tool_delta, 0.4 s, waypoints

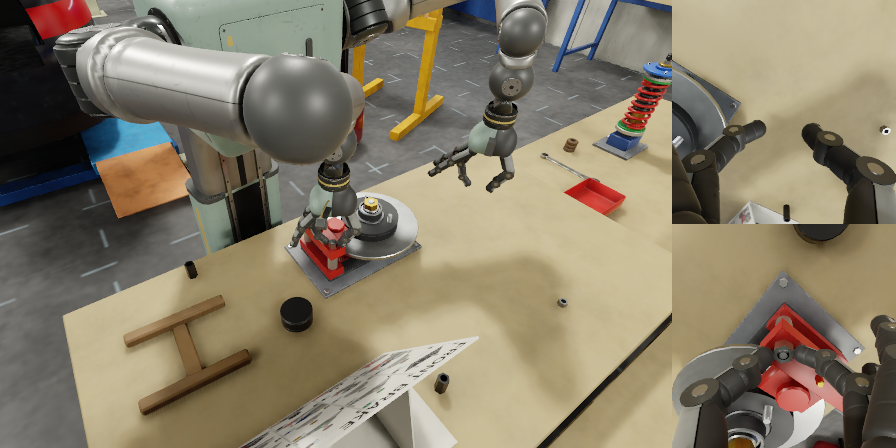R 1 583 596, 0 100 0, -98 0 18, 17, tips 0 -18 144, 23 79 145, 0 16 146, -23 79 145. L 324 514 709, 1 100 1, 91 0 -41, 31, tips 0 25 145, 23 -102 129, 0 -23 147, -23 -103 129. Base. Camera 707, 1 67 74, 100 -1 0

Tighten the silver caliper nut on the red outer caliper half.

R501500498500500390512t500494500i500520487m500505501r500518489 L500500500500500500501t500500500i500500500m500500500r500499500 B500500500
